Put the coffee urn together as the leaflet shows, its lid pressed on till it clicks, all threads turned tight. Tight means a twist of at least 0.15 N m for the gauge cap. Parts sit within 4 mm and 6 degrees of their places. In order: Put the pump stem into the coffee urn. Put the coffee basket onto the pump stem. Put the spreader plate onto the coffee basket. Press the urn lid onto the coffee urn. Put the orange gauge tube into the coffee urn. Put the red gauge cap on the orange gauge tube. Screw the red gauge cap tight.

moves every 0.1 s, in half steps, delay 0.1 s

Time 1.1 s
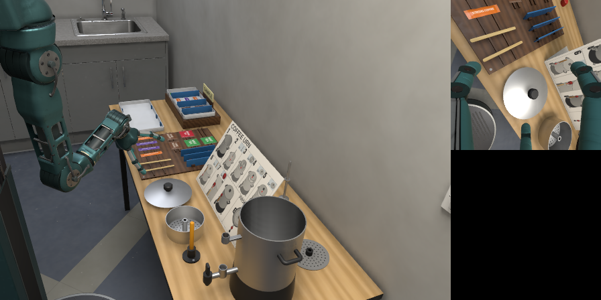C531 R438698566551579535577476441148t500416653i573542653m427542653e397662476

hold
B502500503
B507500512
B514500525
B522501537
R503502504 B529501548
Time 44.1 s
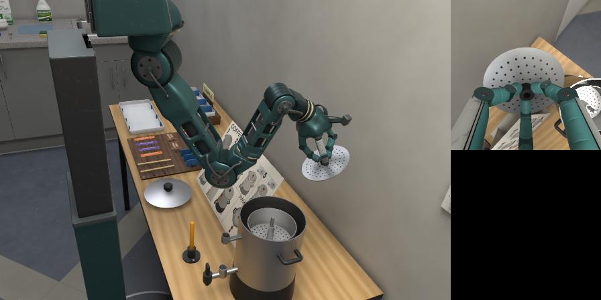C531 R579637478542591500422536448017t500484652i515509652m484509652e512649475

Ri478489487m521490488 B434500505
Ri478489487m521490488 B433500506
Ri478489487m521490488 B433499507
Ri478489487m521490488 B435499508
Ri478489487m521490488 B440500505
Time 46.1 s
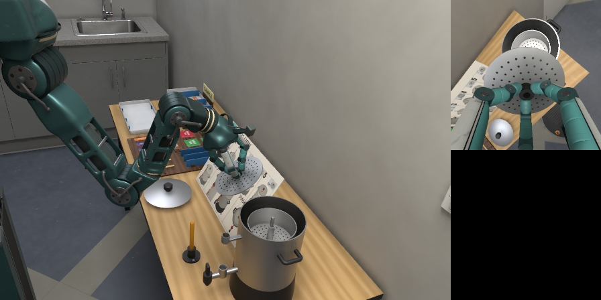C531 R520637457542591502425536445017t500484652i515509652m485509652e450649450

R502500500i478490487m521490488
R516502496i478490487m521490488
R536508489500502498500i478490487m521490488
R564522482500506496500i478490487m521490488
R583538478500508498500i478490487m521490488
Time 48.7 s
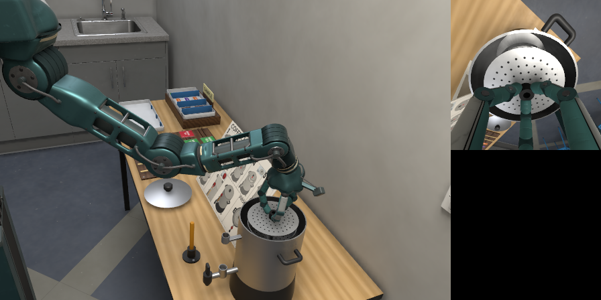C531 R548666450488599498413489452017t500484652i515509652m485509652e476623448

R500520500i478490487m521490488
R500518500i478490487m521490488
R500510500i478490487m521490488
Ri478490487m521490488
Ri478490487m521490488
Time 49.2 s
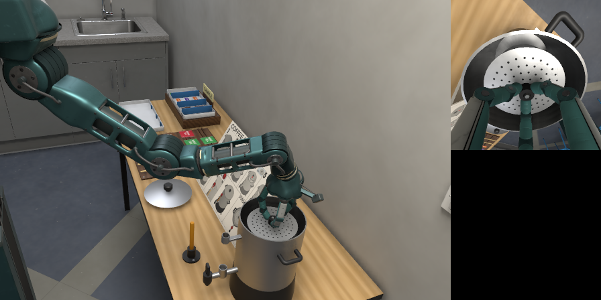C531 R549670450488599498413488452017t500484652i515509652m485509652e476624449

Ri478490487m521490488
R500502500t500511495i483492491m516493492
Rt500504499i494497498m506497498
Rt500499500i501500500m499500500
Rt500499500
Rt500498499i501501499m499501499
Rt500498499i502501499m498501499
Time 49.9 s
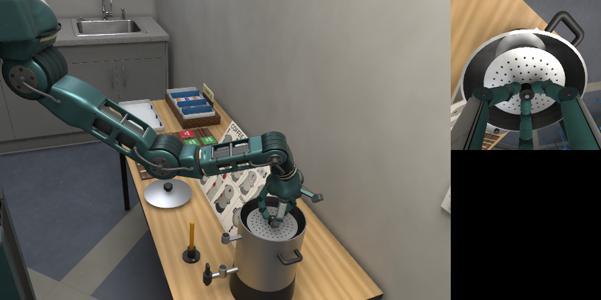C531 R548670450488599498413489452021t500483653i517510653m483510652e476624449

Rt500493500i505503500m495503500
Rt500490500i507504500m493504500
Rt500489501i505503501m496503501
Rt500491500i502501500
R500498500t500493500i502501500m499501500
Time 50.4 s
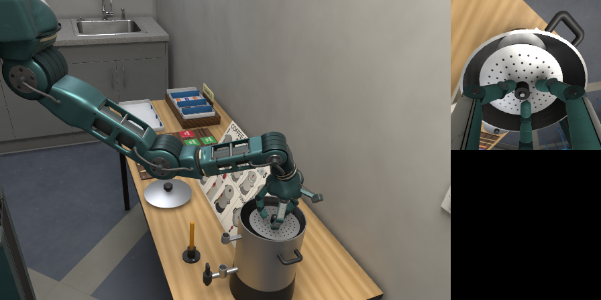C531 R548670450488599498413489452037t500472652i523513652m477513652e475625449

R500482500
R500464502500500498500t500496500i504503500m496502500
R492454508502498488500t500499500i504503500m495503500
R482456518503494478500
R469464531503490468500t500501500
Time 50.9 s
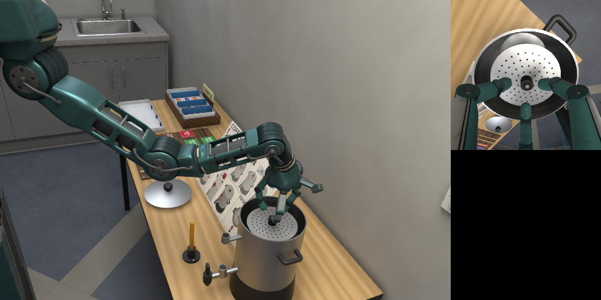C531 R548663451494600498413494451048t500466652i527516652m473516652e475626449

R459470543503486458500
R447480555505480454500
R440490566503478452500
R432504578503476460500
R424518588501474470500
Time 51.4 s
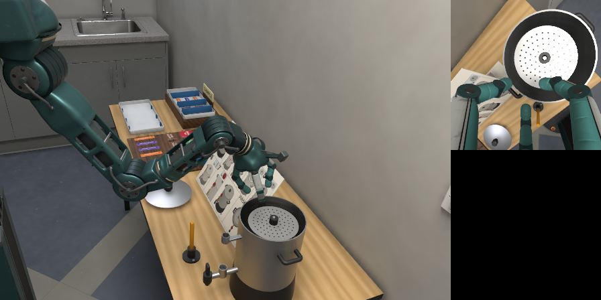C531 R536657465534594504427529438049t500467652i528516652m471517652e454646453

R424534592500472484500
R426544590498472494500
R430550588498474502500
R432554586500474504500
R432556586500474504500
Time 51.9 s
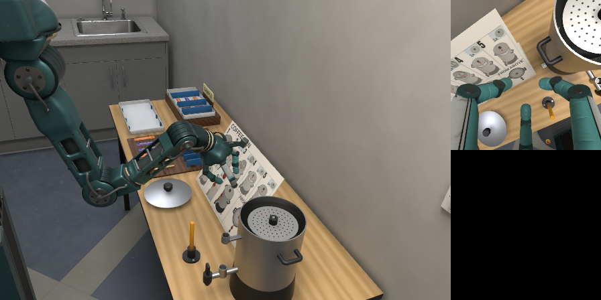C531 R516667490541590512447535422049t500467652i528516652m471517652e431658459

R432556584500474502500
R432558584500474502500
R432560584500472502500
R434560584502472500500
R434562582504474500500
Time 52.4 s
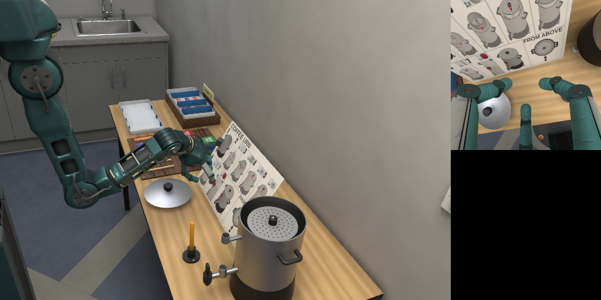C531 R497683513535591521468533411049t500467652i528516652m471517652e417661460

R432562582504474500500
R432560582502474502500
R434558584496474504500
R436558584488474508500
R438556586478472517500
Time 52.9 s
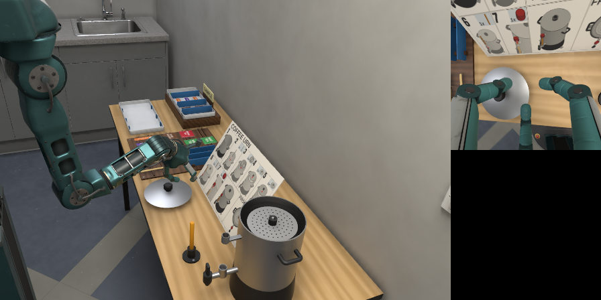C531 R479699536528592528489532406049t500467652i528516652m471517652e411662460

R440552586471472523500
R448546575467476525500
R458540561469480525500
R471532541477486521500
R483526522486492512500
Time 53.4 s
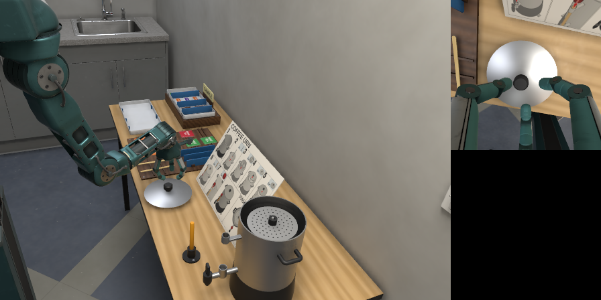C531 R464713555504600505507504400049t500467652i528516652m471517652e423656479

R492516508494496506500
hold
hold
hold
R498516496
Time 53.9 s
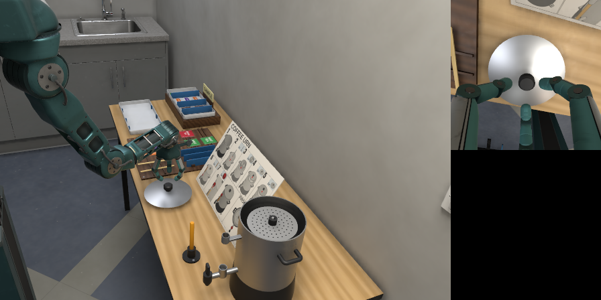C531 R463716556500600500510500400049t500467652i528516652m471517652e426654485

R496532494
R496544492
R496546494500498500500t500502500i498499500m502499500
R498540498t500507500i493496500m507496500
R500530500500500500500t500511500i490494500m510494500
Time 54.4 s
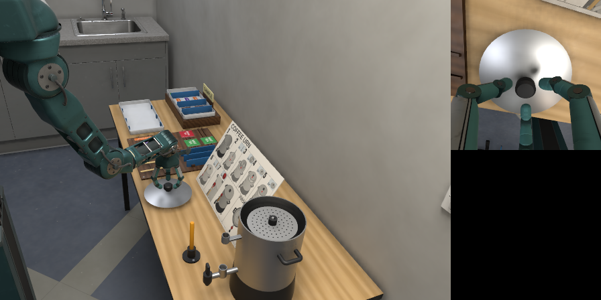C531 R462725555500600500510500401047t500468652i527516652m472516652e426654484

R500516500t500511500i490494500m510494500
R500506500t500511500i489494500m510494500
Rt500504498i493496497m506496497
Rt500514492i480488487m520489488
Rt500524486i468482476m531482477
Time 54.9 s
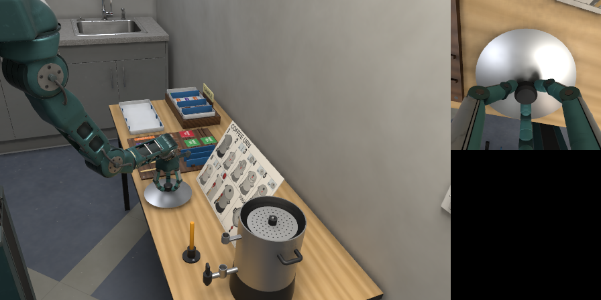C531 R462728555500600500510500401031t500476653i521512654m479512653e427653485

Rt500528485i465480474m534481475
Rt500526485m533481476
Rt500526486
hold
Ri466481475
R500490500
R500472500
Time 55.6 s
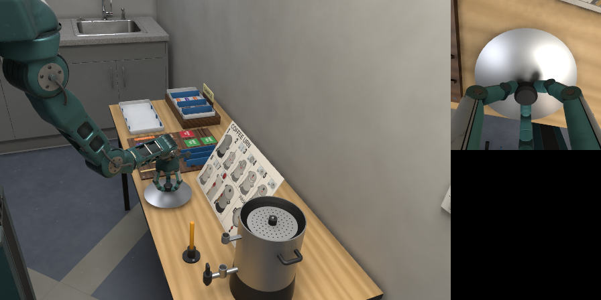C531 R462728555500600500510500401029t500477651i520511652m480511652e427653485

R508454490508504494500
R517442472520510485500
R529434451529516479500
R538430435535520477500
R546428427533524477500
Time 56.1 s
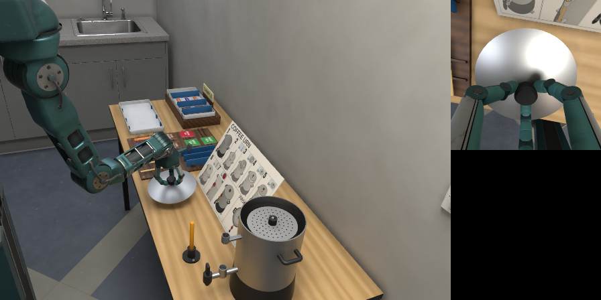C531 R466716550510599513504512401029t500477651i520511652m480511652e420659473

R552424425529524479500
R556422426520524485500
R556422426510524492500
R556422428504524496500
R556420428500524500500
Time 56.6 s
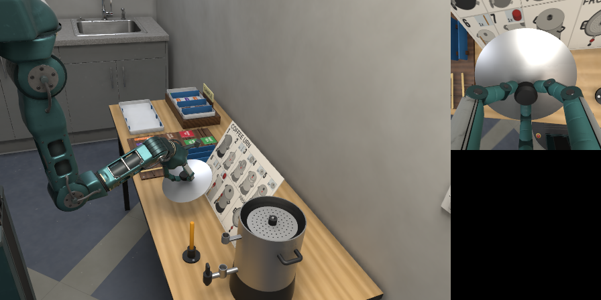C531 R480696530529591530486535407029t500477651i520511652m480511652e408662457

R556418428496524500500
R556418428496524500500
R556420428496524502500
R558420426496526500500
R558422424498526498500
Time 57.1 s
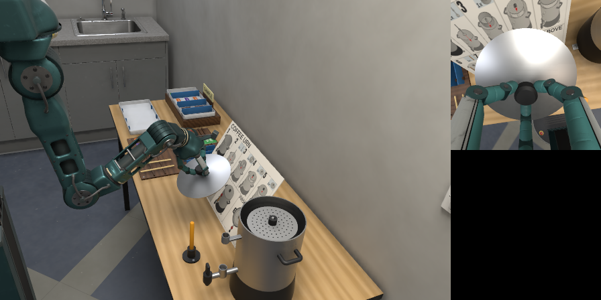C531 R496673508535591521465534413029t500477651i520511652m480511652e416661459

R558426422500526498500
R560430420500524498500
R564436418498524498500
R566444414498526498500
R568452412498526500500
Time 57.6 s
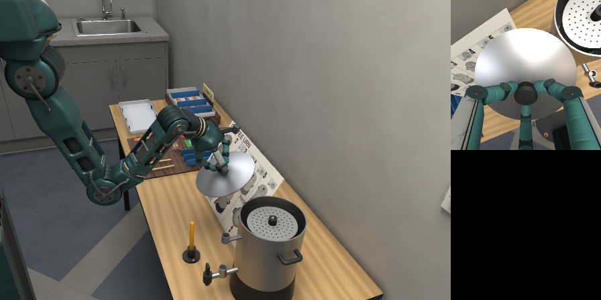C531 R513654486541591512446534423029t500477651i520511652m480511652e433657460

R574464412498526506500
R578474412498526512500
R582486414501526522500
R586500418501526534500
R582512428501526540500
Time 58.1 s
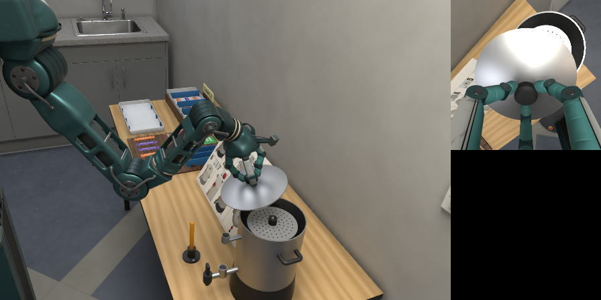C531 R533648462530595503425525439029t500477651i520511652m480511652e454646453

R570522440499524540500
R551526459499518532500
R529526477501510520500
R514520490500504510500
R504510498
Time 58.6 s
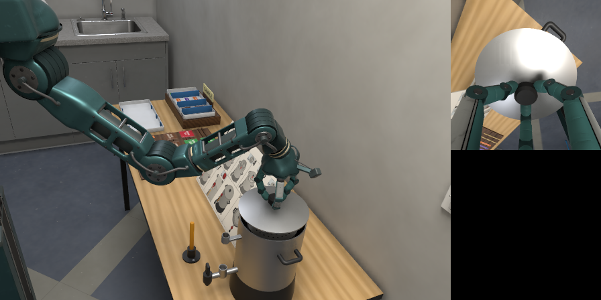C531 R547654450500600501412501452029t500477651i520511652m480511652e473628448

hold
hold
hold
R500510502
R500520504498500498500
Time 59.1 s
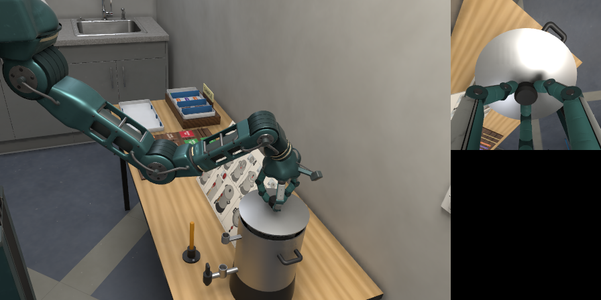C531 R548655450500600500412500452029t500477651i520511652m480511652e473627447

R498526504
R500524502
R500524500
R500524502
R500528500m533482477
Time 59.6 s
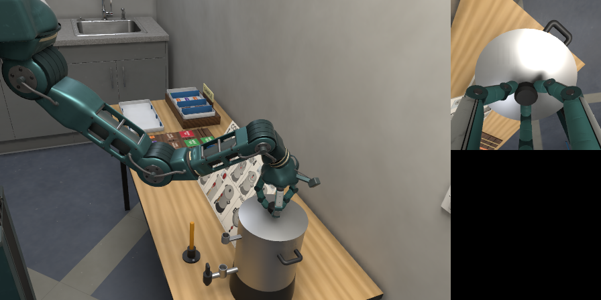C531 R548661450502600499412501452029t500477651i520511652m481511652e471630448

R500536500m533483477
R500536500
hold
hold
R500524502
R500516502t500520490i474485484m525485485
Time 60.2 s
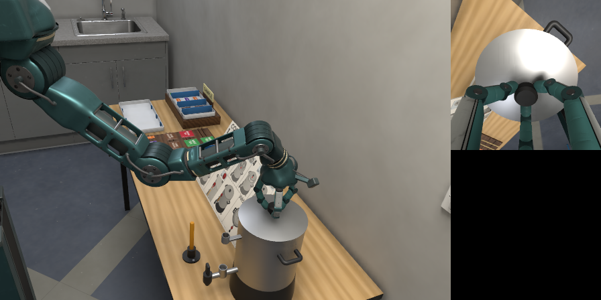C531 R548661450503600499412502452029t500477651i520511651m481511651e471630448

R500510502t500507497i490494496m509495496
R500502502t500499500i500500501m500500501
R500502502t500499500i501500500m499500500
Rt500499500i501500500m499501500
Rt500498500i501501499m499501499
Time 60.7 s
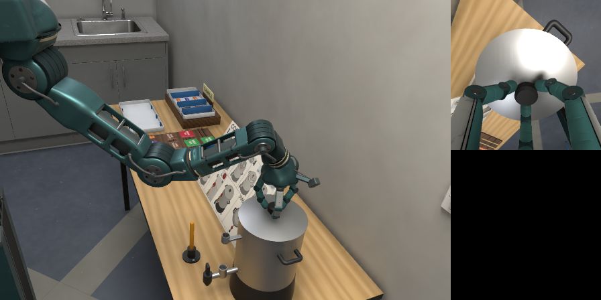C531 R548661450501600499412501452033t500475651i522513653m479512652e471630448

Rt500494500i505503499m495503500
R500500500t500493500i506504499m494503500
Rt500495501i506503500m495503501
Ri503502501
R500496500t500497501i502501501m497502501
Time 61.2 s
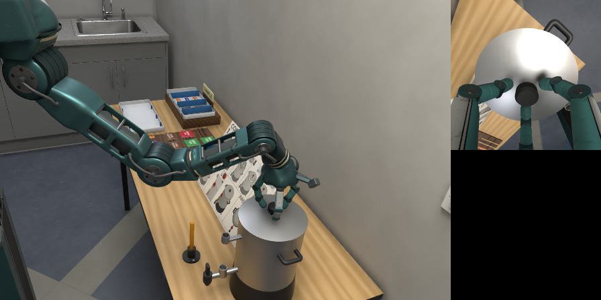C531 R548661450501600499412501452047t500468652i528516652m473516652e471630448

R500480500
R498462498t500503500i498499500m502499500
R490458492500504490500t500510500i493496500m508495500
R480466485499510480500t500507500i495497500m505497500
R461480471499516468500t500507497i489494496m510494496
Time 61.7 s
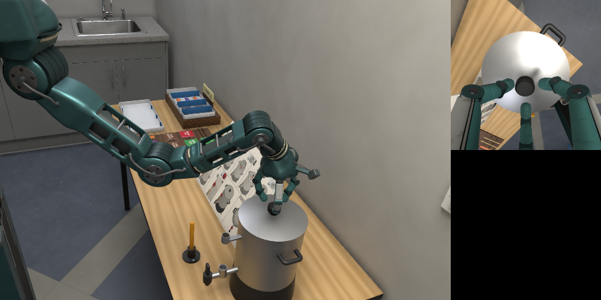C531 R547654449506600499411505454040t500473653i526515653m475514653e472630448

R445490457499520458500t500502500i498499500m502499500
R424504444499524454500t500503501i497498501m503498501
R410514432499528460500
R402526429499528474500t500505498i494496498m506497498
R400534427500528488500t500515493i481489490m519489490
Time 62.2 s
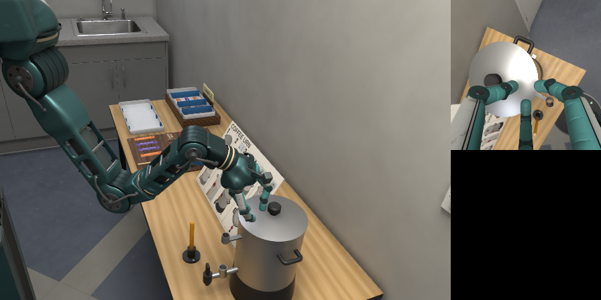C531 R529653435541591493411538473029t500478653i520512653m480511653e446651446

R402538427502528498500t500499500i499500500m499500500
R402540427502526504500t500495503m495503503
R402544427502526506500t500492504
R402544429502528506500
R402544429500528504500
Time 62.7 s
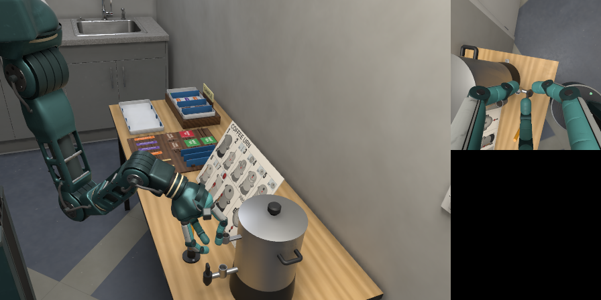C531 R502664415539591485408539497025t500478653i518510652m482510652e421660447

R402544429496528502500
R402546431494530500500
R402544431494530502500
R404544429500528508500
R406544424510526514500
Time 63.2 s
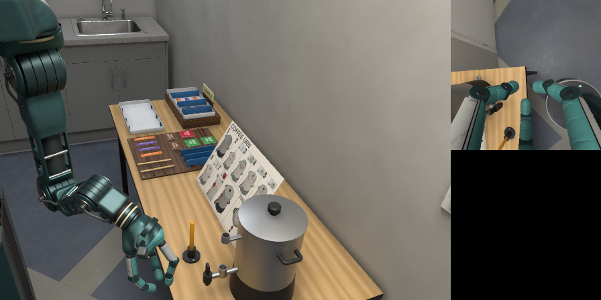C531 R476675396532591473410538521026t500478653i518511652m482511653e403662456

R412542424525526523500
R418538424535524531500
R424536424535520533500
R428532430531514527500
R445524449518508518500
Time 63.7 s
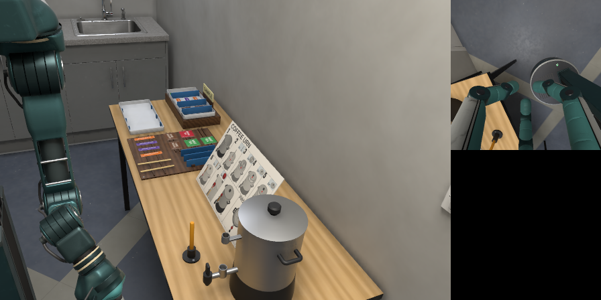C531 R452687376506600494411509545026t500478653i518511652m482511653e409661444

R463514469508504508500
R482506486
hold
hold
hold
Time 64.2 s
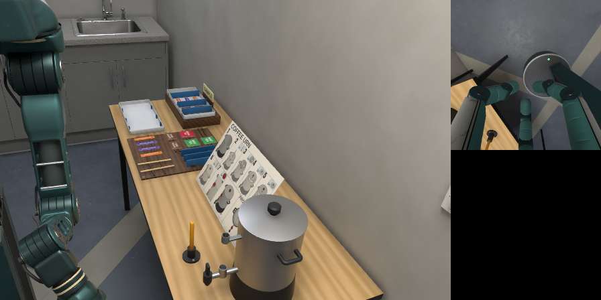C531 R445689370501600500412501548026t500478653i518511652m482511653e411660436

hold
B500500504
B500500510
B500500518
B500500526
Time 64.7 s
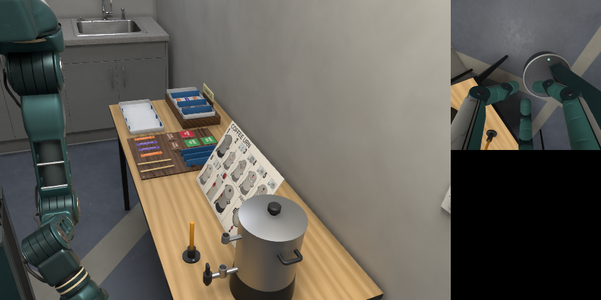C531 R447689371501600500411501546026t500478653i518511652m482511653e411660436

B500500533
B500500539
R502500502 B500500545
B500500552
B500500557
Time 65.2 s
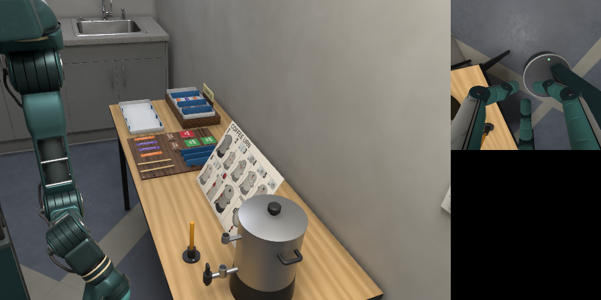C531 R457689381501600500406501533026t500478653i518511652m482511653e412660439

B500500562
B500500567
B500500571
R500500500500498500500 B500500575
B500500578
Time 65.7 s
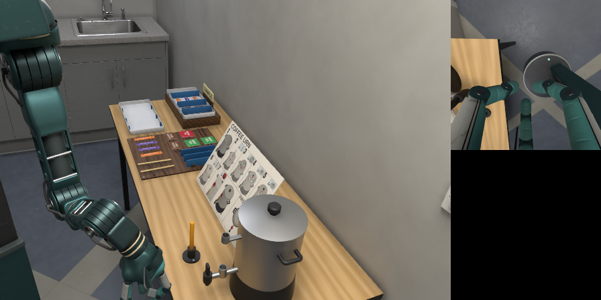C531 R471689400501600500400501509026t500478653i518511652m482511653e413660446

B500500581
B500500583
B500500584
B500500584
B500500585
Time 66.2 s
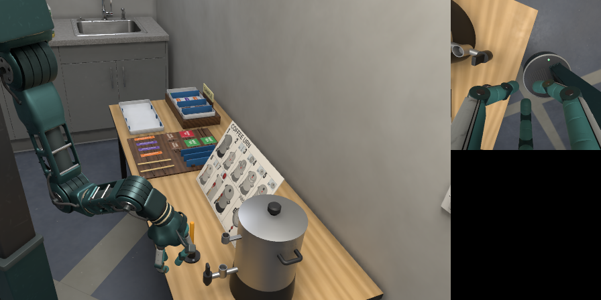C531 R481689428501600500403501477026t500478653i518511652m482511653e412660453

B500500584
B500500582
B500500580
B500500578
B500500575
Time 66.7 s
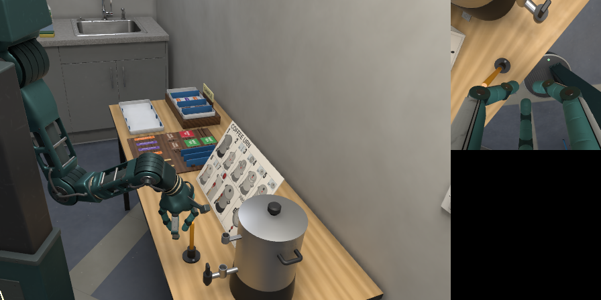C531 R482689458501600501414501449026t500478653i518511652m482511653e409660461

B500500571
B500500566
B500500561
B500500556
B500500550
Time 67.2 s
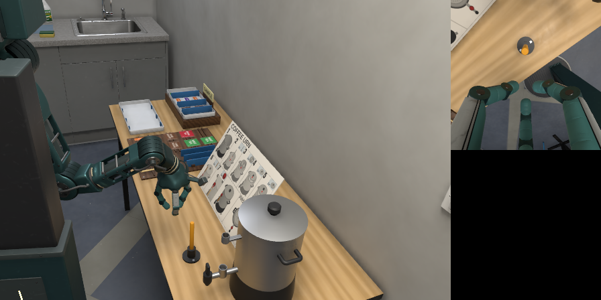C531 R476689481500600501430501429026t500478653i518511652m482511653e404660466

B500500544
B500500537
B500500531
R500500498 B500500524
B500500516
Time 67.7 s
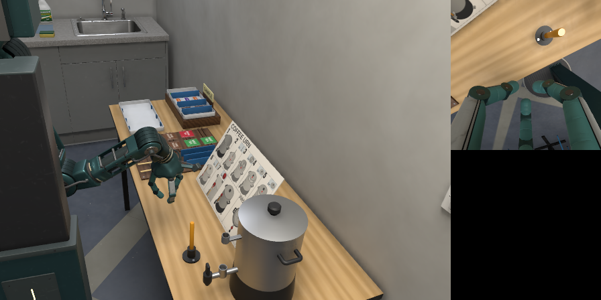C531 R470689494500600501441501419026t500478653i518511652m482511653e401660468

R502500498500502500500 B500500508
B500500501
B503500495
B508500487
B513500479
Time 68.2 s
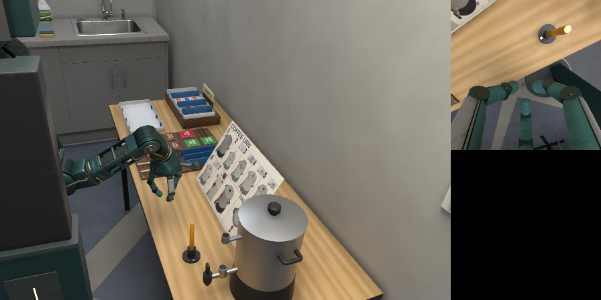C531 R469689495500600501441501419026t500478653i518511652m482511653e400660469

B517500471
B521500465
B525499458
R500500500 B529499452
B533499447
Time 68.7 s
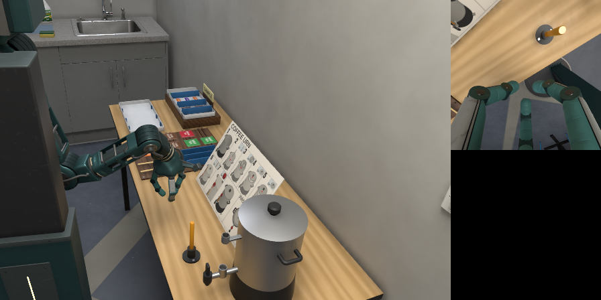C531 R472689495500600501432501427026t500478653i518511652m482511653e400660477

B536498442
R501500502 B539498435
B542497432
B544497428
B546497424
